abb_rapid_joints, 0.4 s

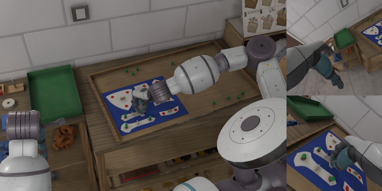R joints 145 23 -111 110 61 -67 90, 742 79 40, 3 0 -100, 99 12 3, 5, tips 22 43 153, 34 70 154, 10 68 154. L joints 44 86 33 111 88 -95 19, 561 562 310, 0 0 -100, -100 0 0, 119, tips 21 14 152, 30 -130 154, 6 -130 154. Torso joints 294. Base. Camera -179 544 1221, 61 -32 -72, -45 -89 1
T_ROB_R: MoveAbsJ [144.8,23.1,-111.1,110.3,61.3,-67.0,90.0], vmax, fine, tool0;
T_ROB_R: g_MoveTo 5.4;
T_ROB_R: Set_thumb [21.8,43.3,153.1];
T_ROB_R: Set_index [34.0,70.3,154.2];
T_ROB_R: Set_middle [9.5,67.9,154.3];
T_ROB_L: MoveAbsJ [44.0,86.1,33.1,110.7,88.3,-95.4,18.6], vmax, fine, tool0;
T_ROB_L: g_MoveTo 119.0;
T_ROB_L: Set_thumb [21.4,13.5,151.9];
T_ROB_L: Set_index [29.9,-129.6,153.6];
T_ROB_L: Set_middle [5.8,-130.1,154.5];
Set_torso [294.1];
Set_base [0.0,0.0,0.0];

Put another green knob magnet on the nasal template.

T_ROB_R: MoveAbsJ [144.8,23.3,-111.1,110.4,61.3,-66.7,89.6], vmax, fine, tool0;
T_ROB_R: g_MoveTo 10.9;
T_ROB_R: Set_thumb [21.7,40.1,153.1];
T_ROB_R: Set_index [34.0,73.6,154.2];
T_ROB_R: Set_middle [9.5,71.6,154.3];
Set_base [0.1,-0.1,0.0];
